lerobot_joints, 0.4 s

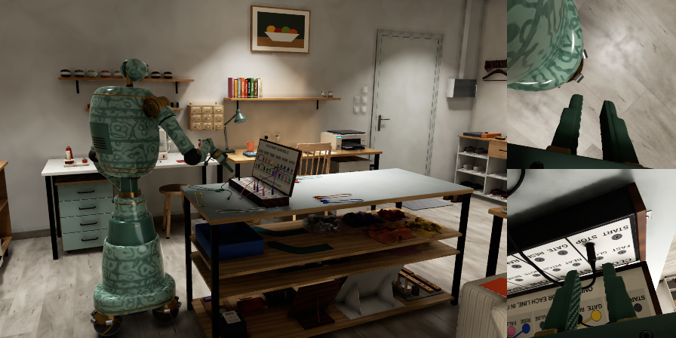R joints 13 36 -26 109 29 -101 101, 473 -363 914, 52 -42 -74, 62 79 -1, 24. L joints -13 10 -16 59 27 -60 27, 105 260 554, -19 0 -98, -1 100 0, 20. Torso joints 419. Base. Camera -1311 -1936 1404, 77 60 -20, 62 -79 1
{"right_j1.pos": 13.2, "right_j2.pos": 36.1, "right_j3.pos": -26.5, "right_j4.pos": 108.6, "right_j5.pos": 28.6, "right_j6.pos": -101.3, "right_j7.pos": 100.6, "right_grip.pos": 22, "left_j1.pos": -12.9, "left_j2.pos": 10.4, "left_j3.pos": -15.8, "left_j4.pos": 59.2, "left_j5.pos": 27.0, "left_j6.pos": -60.1, "left_j7.pos": 26.6, "left_grip.pos": 18, "t1.pos": 419.3, "forward.pos": 0.0, "left.pos": 0.0, "turn_left.pos": 0.0}

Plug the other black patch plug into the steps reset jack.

{"right_j1.pos": 22.2, "right_j2.pos": 45.3, "right_j3.pos": -19.9, "right_j4.pos": 103.8, "right_j5.pos": 70.1, "right_j6.pos": -108.6, "right_j7.pos": 78.1, "right_grip.pos": 22, "left_j1.pos": -12.9, "left_j2.pos": 10.4, "left_j3.pos": -15.7, "left_j4.pos": 59.3, "left_j5.pos": 27.0, "left_j6.pos": -60.1, "left_j7.pos": 26.6, "left_grip.pos": 18, "t1.pos": 419.2, "forward.pos": 0.0, "left.pos": 0.0, "turn_left.pos": 0.0}
